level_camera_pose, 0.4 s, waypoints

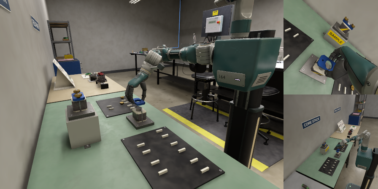R -30 274 764, 0 100 0, -89 0 -46, 41, tips 15 17 124, 21 73 126, 4 74 125, -13 73 122, -28 70 109. Base. Camera 390, -1 31 95, 100 3 0
R492569441500600500411500454041t500500500i500500500m500500500r500500500l500500500 B500500500

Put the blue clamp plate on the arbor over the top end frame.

R494569439501600500412501452026t500515497i500491498m500496499r500498500
